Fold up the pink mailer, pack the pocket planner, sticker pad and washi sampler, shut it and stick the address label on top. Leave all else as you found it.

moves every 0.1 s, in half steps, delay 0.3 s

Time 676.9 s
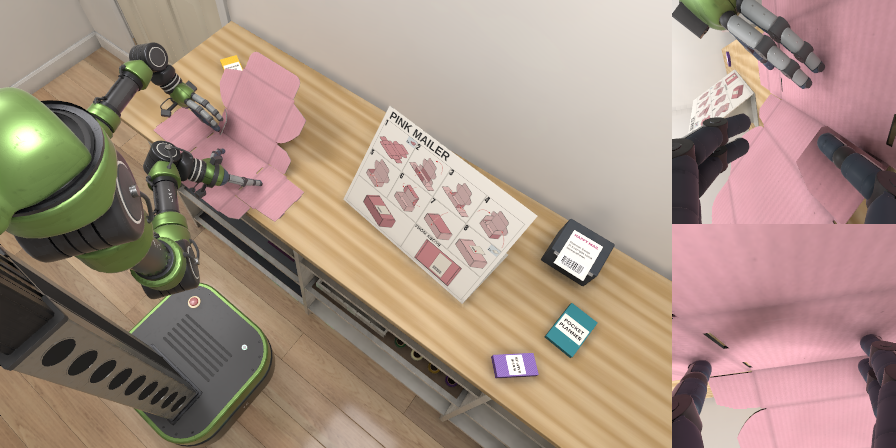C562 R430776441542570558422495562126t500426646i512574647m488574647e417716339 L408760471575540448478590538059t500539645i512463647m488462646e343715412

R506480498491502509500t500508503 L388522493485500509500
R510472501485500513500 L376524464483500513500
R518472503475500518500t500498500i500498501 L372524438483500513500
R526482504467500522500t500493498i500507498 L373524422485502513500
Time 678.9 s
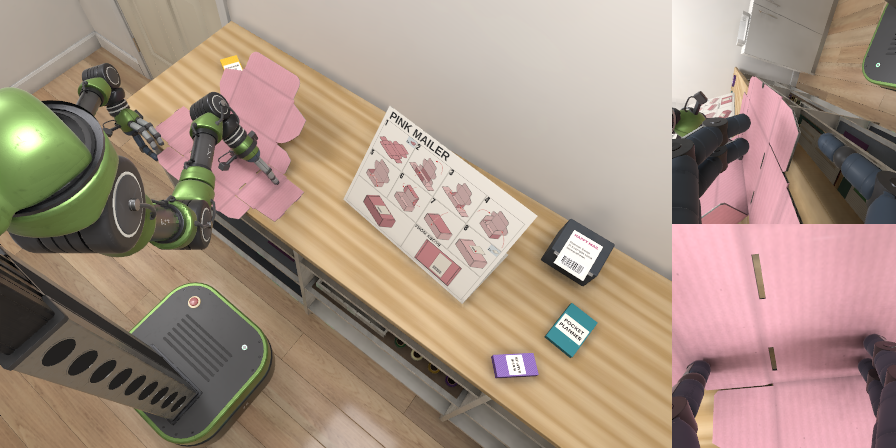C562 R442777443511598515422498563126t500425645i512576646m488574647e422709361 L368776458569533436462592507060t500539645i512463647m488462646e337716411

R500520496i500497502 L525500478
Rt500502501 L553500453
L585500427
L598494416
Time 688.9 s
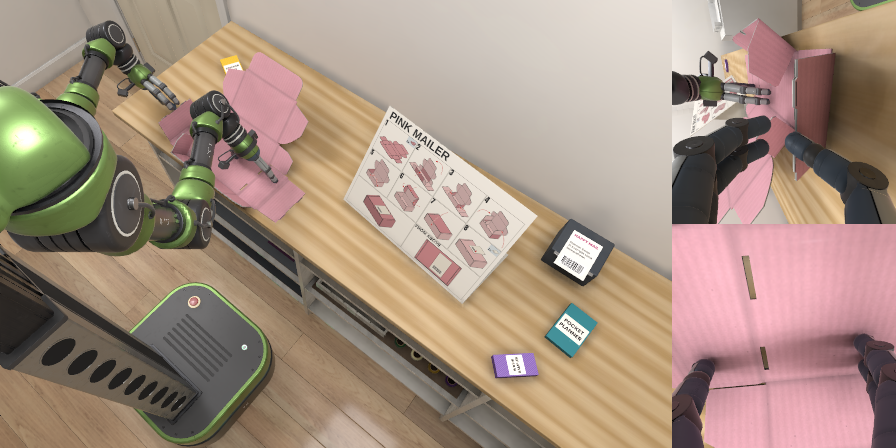C562 R442776444510598516423498563126t500429647i512569648m488574647e422709361 L382760485574540445477591535011t500508642i512480647m488480647e339712424

Ri500493502 L428538560491502489500t500516504
Rt500498499i500494502 L434544554t500514504
Rt500498499i500496501 L458532535t500508502
Rt500497499i500497501 L477514517498500498500t500498499
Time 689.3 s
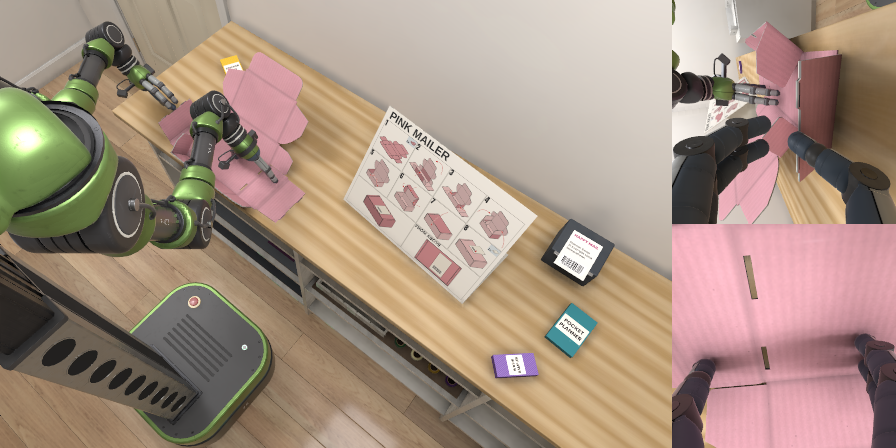C562 R442776444510598516423498563126t500428647i512569649m488574647e422709361 L375762490575534443482593532022t500519646i512480647m488480647e337708433

Rt500497499i500498501 L494504504t500495498
Ri500499501
Ri500500501
Rt500497498i500501500
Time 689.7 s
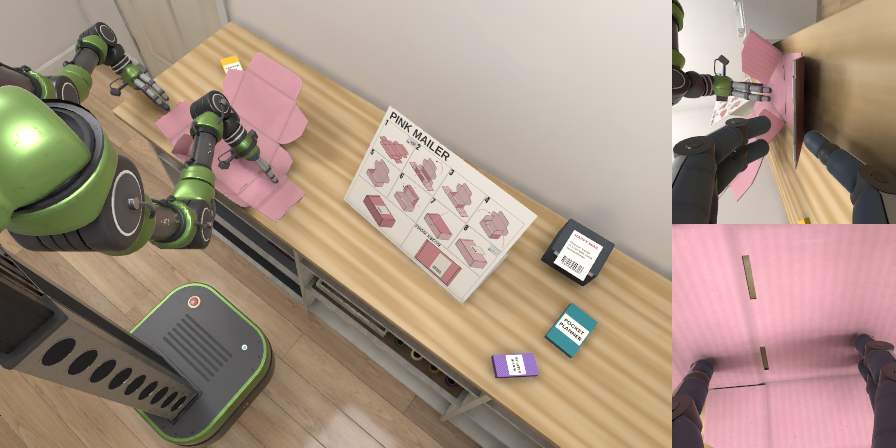C562 R442776444510598516423497563126t500427647i512569648m488574647e422709361 L370766495575530442485594530028t500525647i512480647m488480647e335704441

L500502500t500503500i500496500m500496500
Rt500496498i500501499 L502514496t500511500i500488500m500488500
Ri500501500 L504528494498500498500t500519500i500480500m500480500
Ri500502499 L511532487496500496500t500525500i500475500m500475500
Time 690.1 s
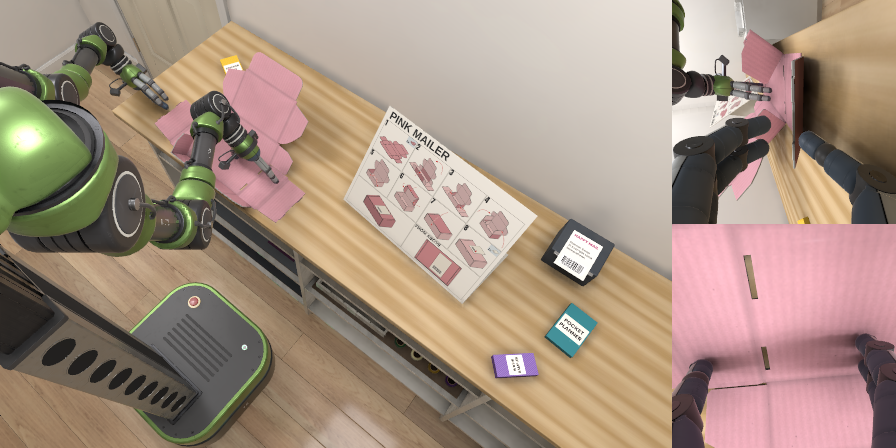C562 R442776444510598516423497563126t500426646i512571648m488574647e422709361 L370766495576530442485594530026t500522645i512479647m488479647e335704441

L519524481t500524500i500475500m500475500
Ri500502500 L534522468494502494500t500527498
Ri500501500 L549520455t500525496i500491499
Rt500499500 L562516444t500527496
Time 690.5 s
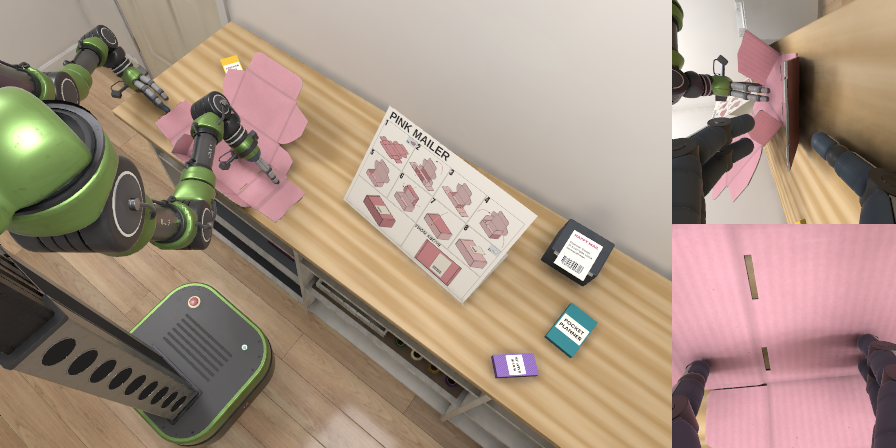C562 R442776444510598516423497563126t500424645i512572647m488574647e422709361 L370768495576530442485594530062t500536647i512458647m488458647e335704441

L566516436t500530496
Rt500501501 L566514436t500532495
L562512438489502491500t500534494
Rt500502501 L558508444t500536493
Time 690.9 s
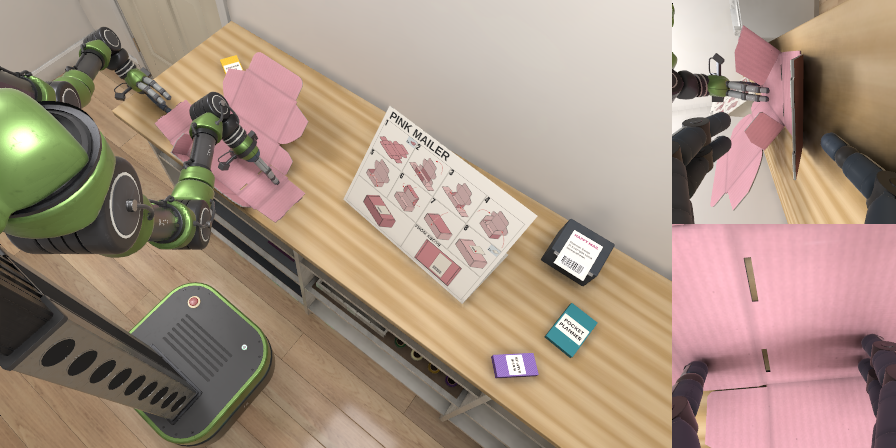C562 R442777444510598516423498563126t500423644i512574646m488574647e422709361 L376768490576532443484594531080t500542646i512446647m488445647e337708434

L551508447t500537493
Ri500498501 L541508457t500537492
Rt500502500 L530510466t500537491
L524502469t500536490
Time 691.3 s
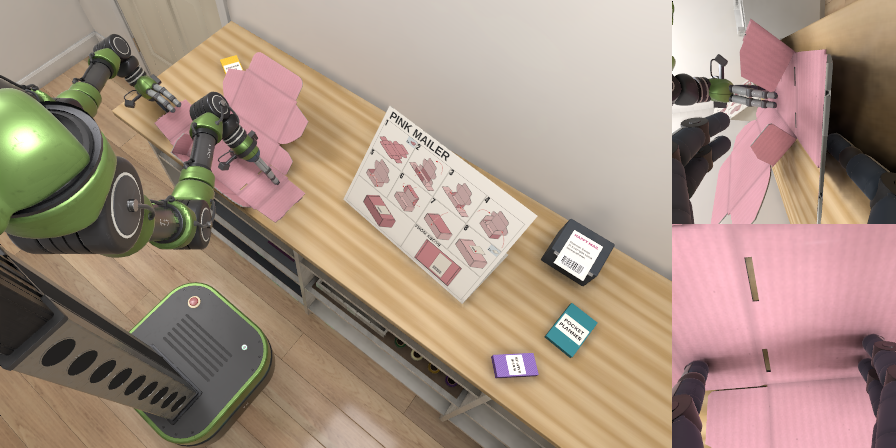C562 R442777443511598516423498563126t500423645i512575646m488574647e422709361 L384767483576530442486594530085t500547645i512445647m488445647e339711427

Rt500503501 L522488467
Ri500497502 L524476463
L525468461
L523466461490502493500t500519494
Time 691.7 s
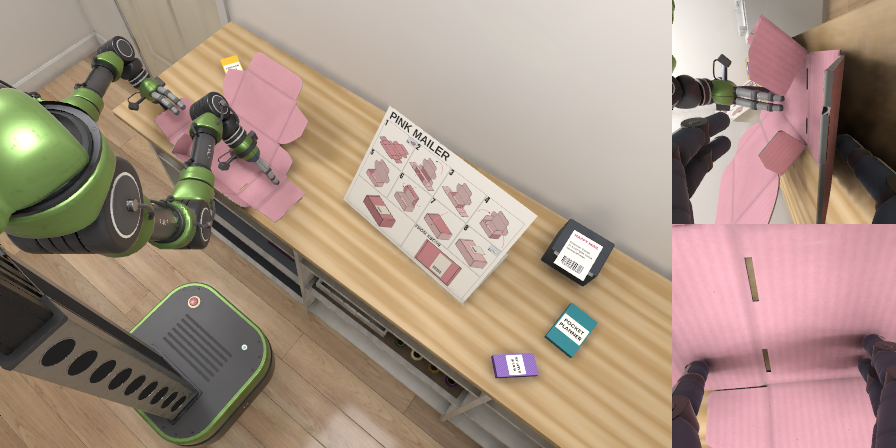C562 R442777443511598516423498563126t500424645i512575646m488574647e422709361 L387764480576530442486594530097t500559644i512445647m488445647e340712423

Rt500503502i500496502 L523466461491502491500t500511497
L522468463489502489500t500501500
Ri500495502 L522466467487502487500t500492504
Rt500504501 L522470469485502485500t500485506
